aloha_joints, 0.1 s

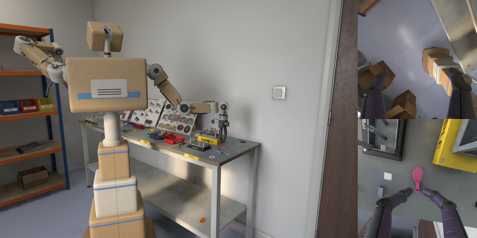R joints -7 31 100 65 19 -97 -67, -74 -718 56, 0 0 -100, 64 -77 0, 19, tips 0 -18 146, 0 18 147. L joints 142 47 -124 114 -84 33 -122, 335 350 380, 0 0 -100, 0 -100 0, 126, tips 0 75 146, 0 -74 147. Torso joints 626. Base. Camera -1455 -25 501, 95 -26 -19, -27 -96 -1
[2.475, 0.824, -2.162, 1.983, -1.462, 0.571, -2.132, 1.00, 0.000, 0.075, 0.146, 0.000, -0.074, 0.147, -0.123, 0.547, 1.746, 1.130, 0.327, -1.691, -1.171, 0.15, 0.000, -0.018, 0.146, 0.000, 0.018, 0.147, 0.626, 0.000, 0.000, 0.000]

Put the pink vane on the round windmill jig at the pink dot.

[2.475, 0.824, -2.162, 1.983, -1.462, 0.571, -2.132, 1.00, 0.000, 0.075, 0.146, 0.000, -0.074, 0.147, -0.116, 0.548, 1.751, 1.100, 0.326, -1.660, -1.165, 0.15, 0.000, -0.018, 0.146, 0.000, 0.017, 0.147, 0.626, 0.000, 0.000, 0.000]
